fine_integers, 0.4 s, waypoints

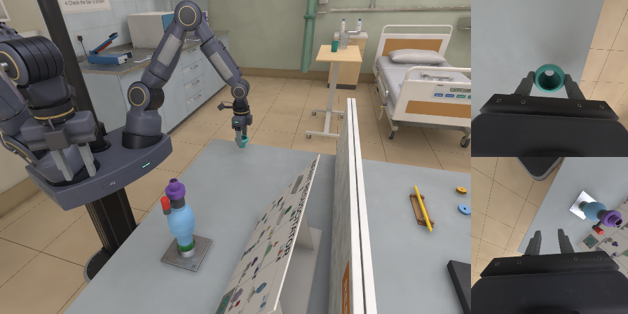R 426 -230 316, 1 0 -100, 58 81 1, 34. L 355 436 72, 0 0 -100, -29 96 0, 61. Base. Camera 967 -387 625, -53 66 -53, 80 60 -3
42620,-22966,31597,9604,29857,69,3372,35454,43628,7230,-4573,31054,24,6061,0,0,0

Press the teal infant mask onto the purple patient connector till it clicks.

40257,-24950,32492,9472,29930,39,3372,38398,35395,11569,-3484,31211,60,5115,-9,10,1
